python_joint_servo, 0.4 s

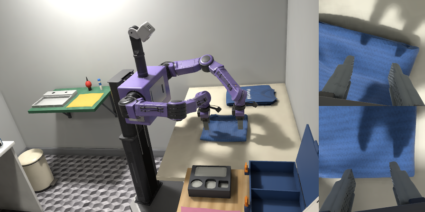R joints 94 10 73 101 71 76 59, 383 86 84, -2 15 -99, 17 -97 -15, 54. L joints 100 18 60 70 -48 -88 -97, 582 123 83, -3 11 -99, 17 -98 -11, 54. Torso joints 739. Base. Camera 904 -1408 1068, -43 78 -45, 90 40 -17
right.servo_j([1.647, 0.166, 1.269, 1.760, 1.243, 1.320, 1.032])
right.gripper.move(0.054)
left.servo_j([1.741, 0.307, 1.039, 1.230, -0.844, -1.530, -1.689])
left.gripper.move(0.054)
torso.move(0.739)
base.move(0.000, 0.000, 0.000)

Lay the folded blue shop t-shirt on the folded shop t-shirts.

right.servo_j([1.671, 0.289, 1.226, 1.847, 1.228, 1.315, 0.995])
left.servo_j([1.704, 0.155, 1.041, 1.093, -0.811, -1.535, -1.668])
base.move(0.000, 0.000, 0.001)
